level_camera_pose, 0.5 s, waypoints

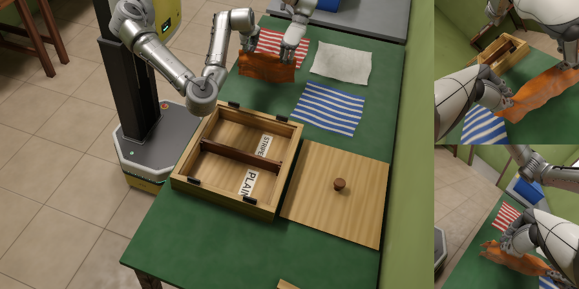R 133 925 1271, 1 100 1, 43 -1 90, 0, tips 17 43 134, 25 57 136, 6 56 135, -11 52 132. L 281 925 1199, -1 100 -1, 43 2 90, 0, tips 17 -40 135, 25 -54 135, 6 -54 137, -11 -52 131. Base. Camera 1064, 1 77 63, 100 -1 0
R533731568501600501543499590000t500500500i500500500m500500500r500500500 L570731550499600499543502590000t500500500i500500500m500500500r500500500 B500500500

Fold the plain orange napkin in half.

R531735560501600502543498590000t501509497i499495498m500498499 L568735544499600499543501590000t502486495i498508498m500505498
